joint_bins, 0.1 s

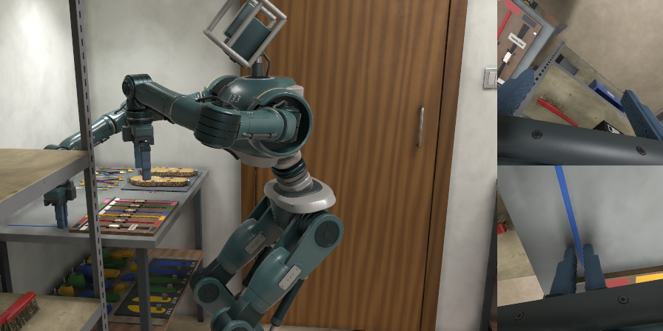R joints 86 8 -112 43 -76 72 -123, 609 -113 12, 0 0 -100, -41 -91 0, 11. L joints 101 44 -84 113 -77 100 -110, 401 162 231, 0 0 -100, 0 100 0, 110. Torso joints 266. Base. Camera 582 1465 582, -33 -91 -26, -94 34 0

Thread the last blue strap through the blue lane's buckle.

128 128 128 128 128 128 128 18 128 128 128 128 128 128 128 255 128 128 128 128
